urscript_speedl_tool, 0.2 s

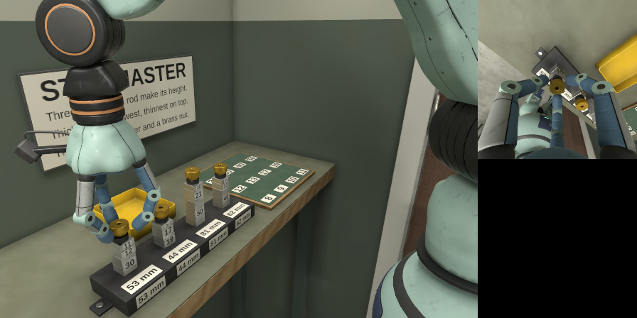R -169 257 391, 0 100 0, 32 0 95, 33, tips 0 -25 147, 21 12 147, -21 12 146. Base. Camera 354, 0 38 92, 100 1 0

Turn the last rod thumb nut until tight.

speedl(in_tool([0.000, 0.000, 0.000, -0.01, 0.00, -2.19]), a=5)
rq_move(194)
set_thumb([0.000, 0.000, 0.000])
set_index([0.000, 0.000, 0.000])
set_middle([0.000, 0.000, 0.000])
set_base([0.000, 0.000, 0.00])
